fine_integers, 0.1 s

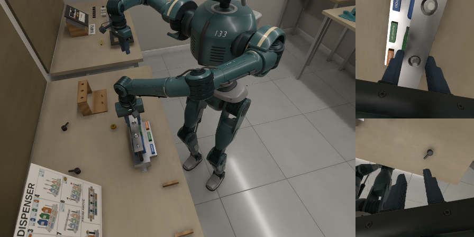R 259 -411 1112, -1 1 -100, 0 -100 -1, 28. L 475 -102 968, 0 0 -100, 87 -50 0, 36. Base. Camera 771 486 1687, -47 -48 -74, -70 71 -2
25947,-41050,111228,-31353,20,138,2816,47460,-10159,96809,-27182,-15729,-12,3575,0,0,0

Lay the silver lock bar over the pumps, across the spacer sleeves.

25957,-41047,111213,-31352,19,139,2816,47439,-10245,96409,-27181,-15814,133,2765,17,12,2
